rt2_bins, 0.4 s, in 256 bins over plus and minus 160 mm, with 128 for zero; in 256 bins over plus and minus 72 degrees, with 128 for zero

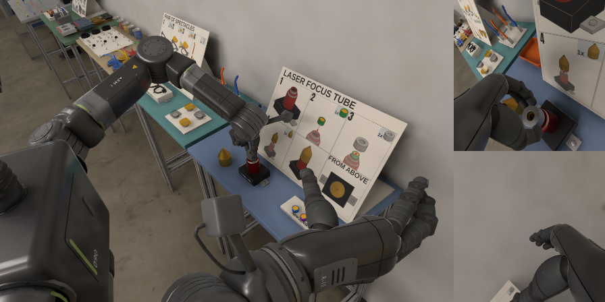R 470 -212 472, 59 79 -17, 80 -59 6, 96, tips 15 -12 123, 21 106 124, 4 106 125, -13 107 122, -28 104 102. L 477 282 100, 1 -1 -100, -7 -100 1, 34, tips 14 -21 124, 24 -69 125, 6 -71 125, -10 -43 56, -22 -42 51. Base. Camera 297 -415 756, 11 74 -66, 95 -27 -14

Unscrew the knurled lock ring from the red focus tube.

0 128 128 128 128 128 128 0 128 128 128 128 128 128 128 128 128 128 128 128 128 128 128 127 128 128 128 128 42 154 129 127 128 128 126 128 128 128 128 128 129 133 128 129 131 128 128 128
